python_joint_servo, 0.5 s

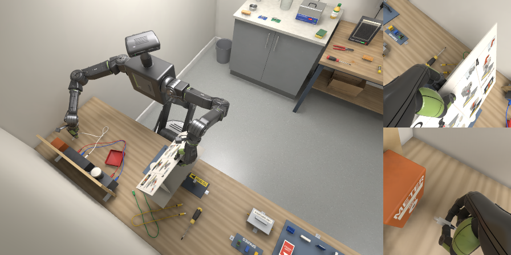R joints 82 44 -101 79 62 -79 138, 578 -333 61, 23 24 -94, -1 -97 -25, 0, tips 18 36 106, 19 57 108, 7 45 62, -10 44 55, -22 42 51. L joints 4 96 27 86 -79 93 -105, 413 503 404, 22 -66 -72, -49 -71 50, 0, tips 22 -46 121, 23 -59 124, 6 -52 122, -10 -43 56, -22 -42 51. Torso joints 434. Base. Camera 693 840 1364, -41 -33 -85, -56 83 -5
right.servo_j([1.432, 0.771, -1.760, 1.374, 1.084, -1.376, 2.417])
right.gripper.move(0.000)
right.move_thumb(0.018, 0.036, 0.106)
right.move_index(0.019, 0.057, 0.108)
right.move_middle(0.007, 0.045, 0.062)
right.move_ring(-0.010, 0.044, 0.055)
right.move_little(-0.022, 0.042, 0.051)
left.servo_j([0.069, 1.679, 0.478, 1.503, -1.377, 1.623, -1.828])
left.gripper.move(0.000)
left.move_thumb(0.022, -0.046, 0.121)
left.move_index(0.023, -0.059, 0.124)
left.move_middle(0.006, -0.052, 0.122)
left.move_ring(-0.010, -0.043, 0.056)
left.move_little(-0.022, -0.042, 0.051)
torso.move(0.434)
base.move(0.000, 0.000, 0.000)

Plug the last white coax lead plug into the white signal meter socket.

right.servo_j([1.422, 0.681, -1.749, 1.182, 1.095, -1.310, 2.307])
right.gripper.move(0.001)
right.move_thumb(0.018, 0.047, 0.099)
right.move_index(0.023, 0.039, 0.096)
right.move_middle(0.007, 0.046, 0.061)
right.move_ring(-0.010, 0.044, 0.054)
right.move_little(-0.022, 0.042, 0.050)
left.servo_j([0.075, 1.656, 0.476, 1.514, -1.393, 1.627, -1.825])
left.move_thumb(0.018, -0.086, 0.087)
left.move_index(0.019, -0.033, 0.110)
left.move_middle(0.004, -0.034, 0.110)
left.move_ring(-0.010, -0.044, 0.056)
left.move_little(-0.021, -0.041, 0.052)
torso.move(0.441)
